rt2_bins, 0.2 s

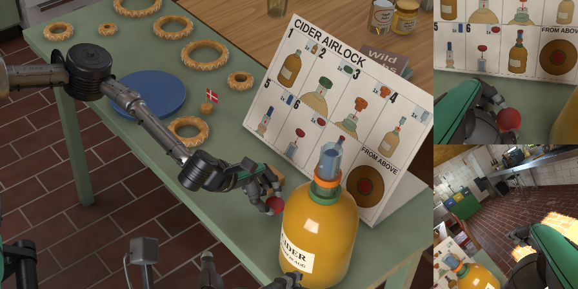R 482 -376 382, 51 74 -44, 82 -57 0, 96, tips 15 -12 123, 21 106 124, 4 106 125, -13 107 122, -28 104 102. L 672 -2 39, 44 -36 -82, -65 -76 -1, 19, tips 15 -25 123, 15 -74 125, 6 -44 70, -10 -40 62, -21 -40 56. Camera 306 -824 1061, 20 69 -69, 96 -29 0

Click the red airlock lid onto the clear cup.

0 128 128 128 128 128 128 0 128 128 128 128 128 128 128 128 128 128 128 128 128 128 128 127 126 163 128 128 128 244 128 129 129 128 129 126 128 128 127 128 128 127 128 128 127
